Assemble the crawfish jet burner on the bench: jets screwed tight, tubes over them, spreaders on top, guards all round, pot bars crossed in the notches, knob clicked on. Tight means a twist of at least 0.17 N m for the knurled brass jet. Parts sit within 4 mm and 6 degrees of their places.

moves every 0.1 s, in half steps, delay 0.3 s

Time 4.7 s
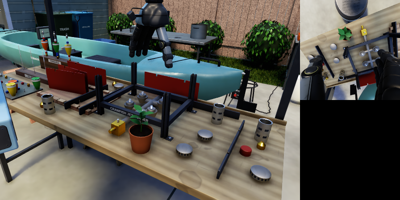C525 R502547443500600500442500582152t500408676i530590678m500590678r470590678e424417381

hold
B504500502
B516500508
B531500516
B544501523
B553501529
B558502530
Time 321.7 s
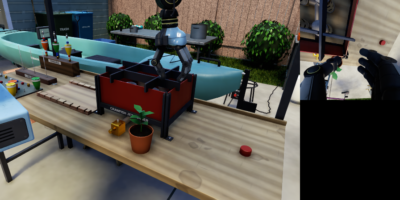C525 R530569448511599493593487466052t500462676i530536678m500536678r470536678e423442438

R590554466501486503500e593554497
R587556467501486503500e592558494
R587560469503488503500e593560486
R587562467503488503500e593562480
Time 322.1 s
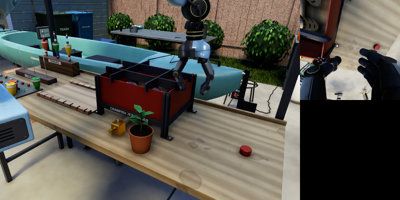C525 R548578441508600494596491474052t500462676i530536678m500536678r470536678e444452437

R587562467503488503500e590566477
R587560469504488501500e588568471
R587562469504488501500e585572468
R585564468504488501500e582578465
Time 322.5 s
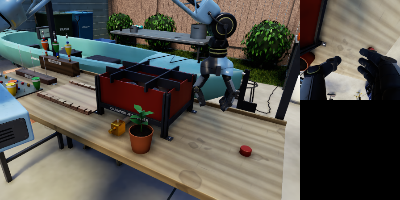C525 R566591433504600496599495484052t500462676i530536678m500536678r470536678e465466433

R580568470503488503500
R572570474504490501500
R559564480502492501500
R544556485502494501500
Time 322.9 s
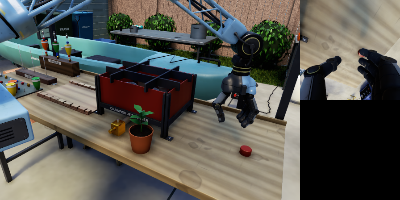C525 R585605426501600498600499493052t500462676i530536678m500537678r470536678e483484426

R529544492503496499500
R517532496
R507518498501498498500
hold
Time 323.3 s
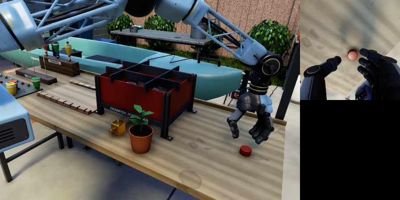C525 R597620422499600500600501499052t500461676i530536678m500537678r470536678e493498419

hold
hold
R496504499
R494510498
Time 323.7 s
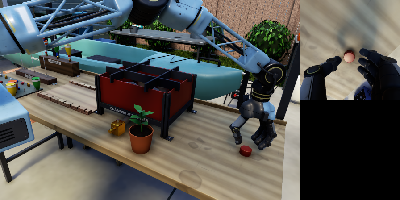C525 R598622422500600500600500500052t500461676i530536678m500537678r470536678e494500418

R495520496
R495528496t500502500i500497500m500499500r500497500
R497534497t500506500i500494500m500495500r500494500
R498530499
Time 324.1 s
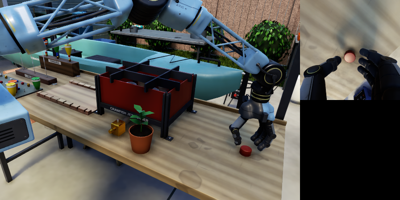C525 R597624421500600500600500500052t500461676i530536678m500537678r470536678e494501419

R498520499t500505500i500495500m500495500r500495500
R500510500t500501499i500499499m500500501r500499499
R500504500t500505499i500497499m500498500r500497499
Rt500508498i500496499m500496499r500496499
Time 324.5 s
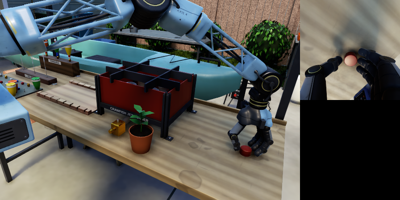C525 R596630421500600500600500500042t500467676i530531678m500532678r470531678e495504419

Rt500510498i500495499m500495499r500495499
Ri500495499m500494498r500495499
Rt500508497m500493498
Rt500509498i500496500m500490498r500496500
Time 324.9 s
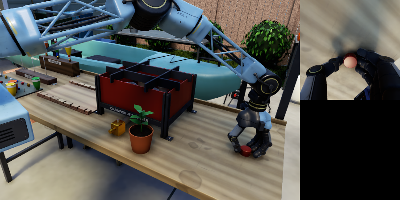C525 R596631421500600500600500500038t500470675i530527677m500532678r470527677e495504418

hold
Ri500498500m500489498r500498500
Rt500508498i500498500m500487498r500498500
hold
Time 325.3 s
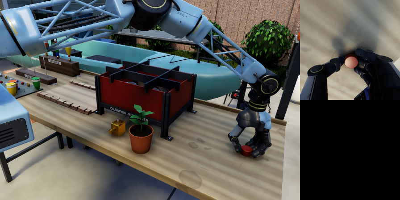C525 R596631421500600500600500500037t500473675i530523677m500533678r470523677e495504418

Rt500509498
R500496500
R498490499
R491478501500496500500t500509497i500498499m500485496r500498499
R483464504500488500500e481464512
R469448508500480500500
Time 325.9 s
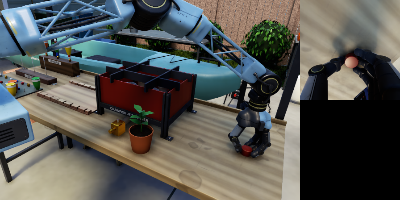C525 R596630421500600500600500500036t500474675i530520677m500533679r470520677e495503418

R458436510500472500500
R446426514500462500500
R434422516499454502500
R426424519499450502500
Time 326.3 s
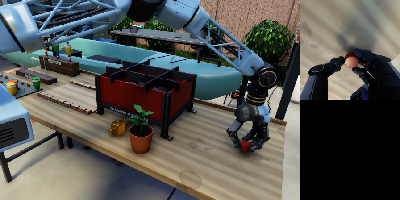C525 R591620422500600500599500514036t500474675i530519676m500533679r470519676e490492421

R420428519499446502500
R417432520499442502500e439412498
R416434519499440504500
R413438520499440504500
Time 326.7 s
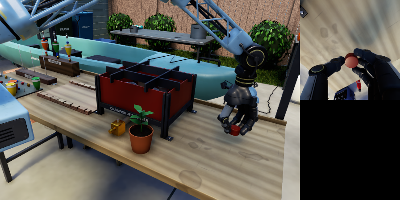C525 R578606426500600501590499544036t500474675i530519676m500533679r470519676e478470420

R411438520499438502500
R411438520499438502500
R412438522499438502500
R412440522499438502500
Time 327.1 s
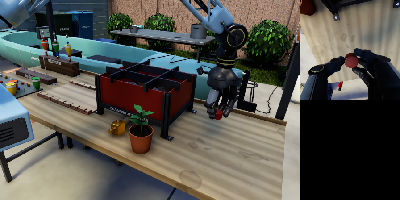C525 R557590430500600500558500582036t500474675i530519676m500533679r470519676e464452417

R410444522499438502500
R409448521499436504500
R406456522500434504500
R403464525501432503500e440454466
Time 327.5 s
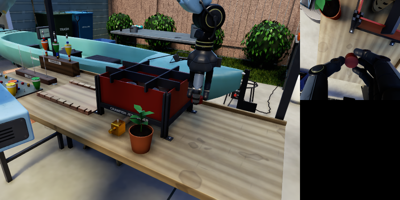C525 R541579435500600500521500598036t500474675i530519676m500533679r470519676e450436410

R399470524501430503500e439458468
R396476525499428502500
R398482525501428503500
R401494524501428503500
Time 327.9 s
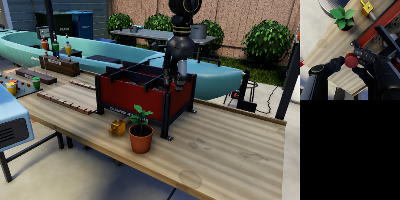C525 R517569440499600500465499594036t500474675i530519676m500533679r470519676e436426402

R402506522501430503500
R408524523501436503500
R413540520501440503500
R422558519501444503500
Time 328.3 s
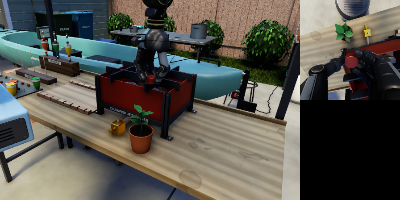C525 R498567445498600500426499567036t500474675i530519676m500533679r470519676e427420396

R429572518501450503500
R441582514502460501500
R453588512502466501500
R465592508502474501500e540536552
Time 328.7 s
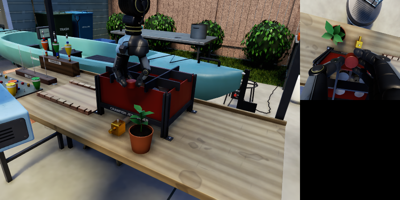C525 R480577450497600499404497529036t500474675i530519676m500533679r470519676e427421398

R474590505502482501500e541542554
R481578504502490501500
R489562502502494501500
R496542500
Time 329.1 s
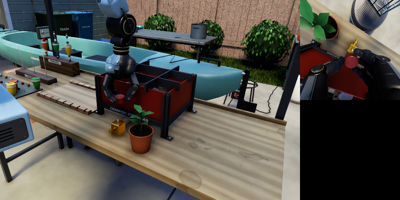C525 R470599452497600499400497504036t500474675i530519676m500533679r470519676e435428409

R500526500500498500500
R500512500
hold
hold
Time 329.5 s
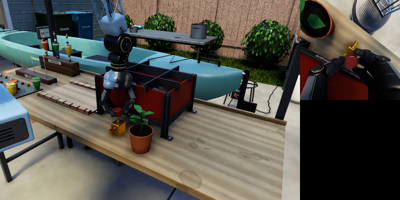C525 R468610452496600499400496501036t500474675i530519676m500533679r470519676e441434415

R501504498501500498500
R501510498
R501516498503500499500
R503518499503500499500t500507498m500488497
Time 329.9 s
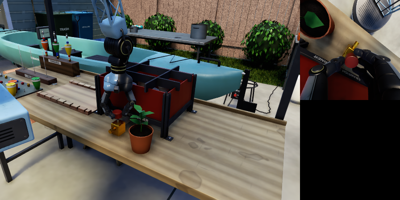C525 R468610453496600500400496501036t500474675i530519676m500533679r470519676e441435416

R503520499t500502499m500496499
R500520500t500499500m500501500
R500516500i500501500r500501500
R500510500i500502500m500501500r500502500
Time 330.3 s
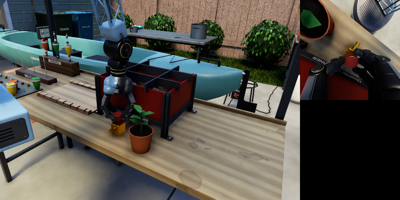C525 R469614452497600501400497501037t500473675i530519676m500533679r470519676e444437417

Rt500499500m500501500
Rt500498500i500503500m500502500r500503500
Rt500498500
Rt500498500m500501500
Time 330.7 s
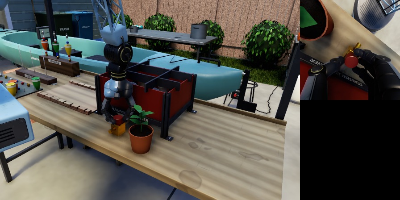C525 R469617452498600501400498501040t500472676i530520676m500535679r470520676e445438419

Ri500501500r500501500
R500502500t500495500i500508501m500503499r500508501
Rt500493500i500512501m500504499r500512501
Ri500511501m500502499r500511501
Rt500496500i500507501r500507501
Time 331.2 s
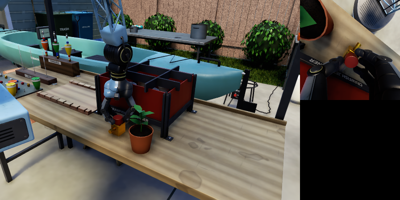C525 R469617452498600501400498501045t500469676i530524676m500537679r470524676e445439419

R500492500m500498500
R500482500m500497500
R496470499m500497500
R492466499
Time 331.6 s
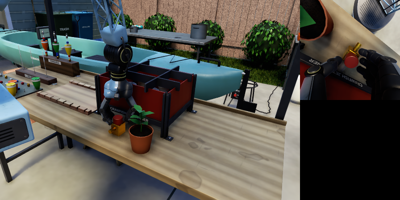C525 R469617452498600501400498501053t500463676i530534677m500539678r470534677e445438419

R480470501
R468482501499500497500
R460492500
R460500500497500497500
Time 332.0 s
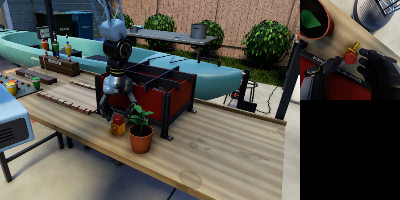C525 R467611452498600501400498501050t500463676i530535678m500536678r470535678e440434415

R472504500
R487504501
hold
R501502498
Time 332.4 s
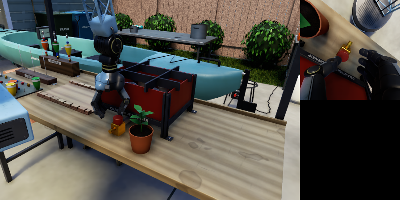C525 R459609452500600500400500500050t500463676i530535678m500536678r470535678e433432418

hold
hold
R500502500
R500506500
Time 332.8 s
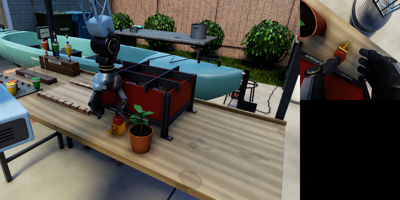C525 R458610453500600500400500501050t500463676i530535678m500536678r470535678e433432418

R500510500
R500512500
R500514500
R498516499
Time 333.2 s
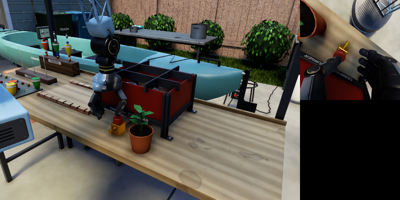C525 R458611453500600500400500501050t500463676i530535678m500536678r470535678e434433419

R498520499t500498501
R498524499
R496526499
Rt500497502
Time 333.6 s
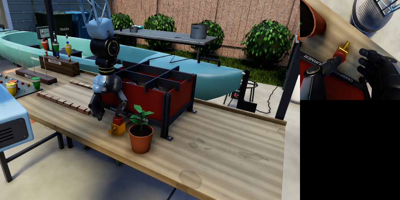C525 R459612453502600500400502501049t500464675i530535678m500536678r470535678e433433421

R496524499t500496503
R498524499
hold
Rt500496503
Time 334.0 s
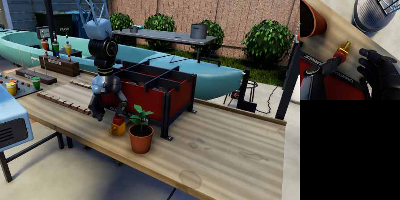C525 R459612453504600500400504501049t500464674i530535678m500536678r470535678e431434422

hold
R498518499499500508500t500495504
R500510500500500506500t500494504e520508499
R508502501
